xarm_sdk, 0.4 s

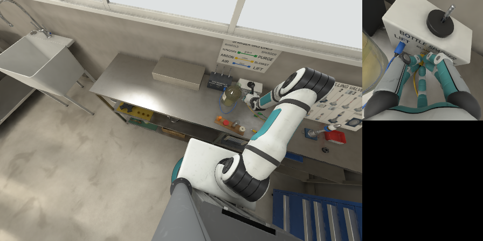R 744 -122 68, 77 7 -64, -25 -88 -40, 15, tips 0 -14 147, 14 -5 146, 8 12 146, -11 14 147, -18 -3 147. Base. Camera -3 206 909, 38 13 -92, 33 -94 0
arm.set_servo_cartesian([743.9, -122.0, 68.3, -147.9, -41.3, -38.0])
arm.set_gripper_position(81)
arm.move_thumb(0.0, -14.4, 146.8)
arm.move_index(13.7, -4.7, 146.4)
arm.move_middle(8.5, 11.8, 146.4)
arm.move_ring(-11.2, 13.6, 147.3)
arm.move_little(-17.6, -3.1, 147.5)
base.move(0.0, 0.0, 0.0)

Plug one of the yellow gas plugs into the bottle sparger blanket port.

arm.set_servo_cartesian([759.8, -122.5, 75.0, -147.3, -42.0, -38.5])
arm.set_gripper_position(7)
arm.move_thumb(0.0, -13.9, 146.8)
arm.move_index(14.1, -4.0, 146.4)
arm.move_middle(8.1, 11.7, 146.7)
arm.move_ring(-9.1, -0.7, 142.2)
arm.move_little(-3.8, 3.3, 140.9)
base.move(-0.1, 0.0, 0.0)
